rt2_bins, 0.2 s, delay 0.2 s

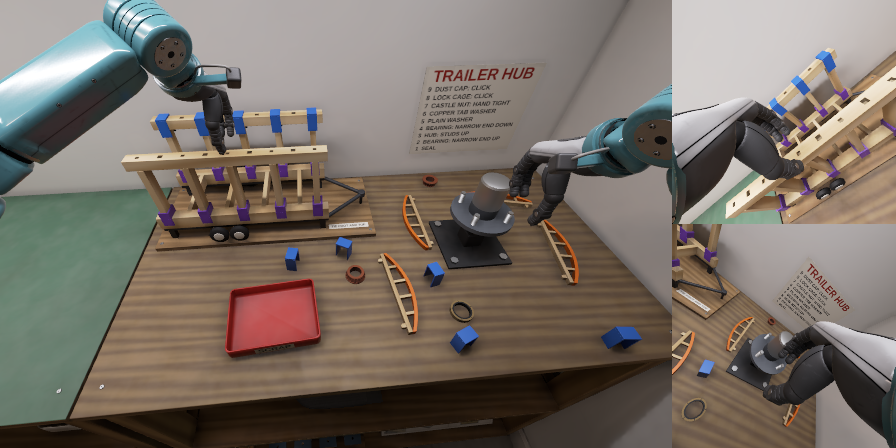R 502 -281 241, 0 0 -100, 100 0 0, 50, tips 15 14 124, 21 79 126, 4 79 125. L 627 241 269, 1 0 -100, -99 -14 -1, 44, tips 15 -17 124, 22 -76 126, 4 -76 125. Base. Head 3 46. Camera 131 4 560, 70 4 -72, 5 -100 0

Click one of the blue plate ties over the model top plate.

0 128 128 128 128 128 128 123 128 128 128 128 128 128 128 128 128 114 122 131 121 128 126 101 128 132 128 128 124 128 128 124 128 128 128 128 128 128
